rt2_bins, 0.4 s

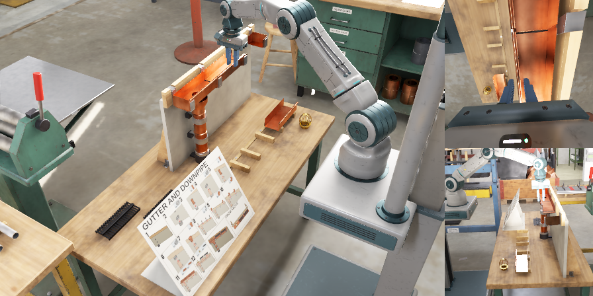R 675 -247 377, 2 0 -100, 100 0 2, 20. Base. Camera -133 1072 1211, 43 -64 -64, -85 -53 -4

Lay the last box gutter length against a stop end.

0 93 111 139 128 128 79 185 128 128 128
